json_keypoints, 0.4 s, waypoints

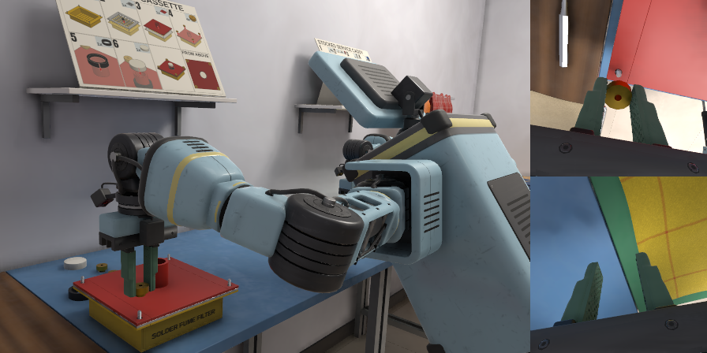R 397 -199 91, 0 -1 -100, -9 -100 1, 35. L 292 634 127, -1 0 -100, 1 -100 0, 24. Base. Camera -293 997 410, 66 -74 -15, -74 -67 4
{"right": {"points": [397.8, -198.2, 210.6, 399.7, -171.6, 90.3, 394.9, -226.8, 90.8]}, "left": {"points": [292.6, 633.9, 246.6, 291.8, 612.0, 126.5, 291.6, 656.4, 126.6]}, "base": [0.0, 0.0, 0.000]}

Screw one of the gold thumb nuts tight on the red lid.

{"right": {"points": [397.9, -198.2, 210.4, 399.8, -171.6, 90.2, 395.0, -226.9, 90.7]}, "left": {"points": [290.2, 633.5, 233.9, 290.5, 614.5, 113.9, 290.3, 653.2, 114.0]}, "base": [-0.2, 0.0, 0.000]}
